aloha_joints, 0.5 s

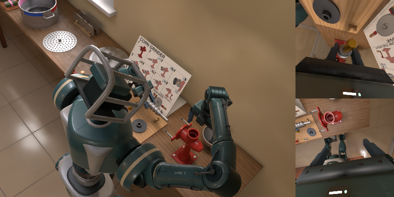R joints -15 133 42 115 136 -89 46, 341 -240 1208, 0 0 -100, 0 -100 0, 110. L joints 28 39 -29 100 88 -80 122, 445 135 911, 0 -73 -69, 100 1 -1, 40. Torso joints 424. Base. Camera -320 -521 2154, 48 43 -76, 74 -66 10
[0.492, 0.687, -0.509, 1.740, 1.534, -1.393, 2.131, 0.36, -0.260, 2.321, 0.728, 2.003, 2.367, -1.547, 0.803, 1.00, 0.424, 0.000, 0.000, 0.000]

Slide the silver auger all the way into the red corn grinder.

[0.591, 0.494, -0.654, 1.861, 1.358, -1.361, 2.422, 0.01, -0.258, 2.320, 0.727, 2.006, 2.367, -1.546, 0.804, 1.00, 0.425, 0.000, 0.000, 0.000]
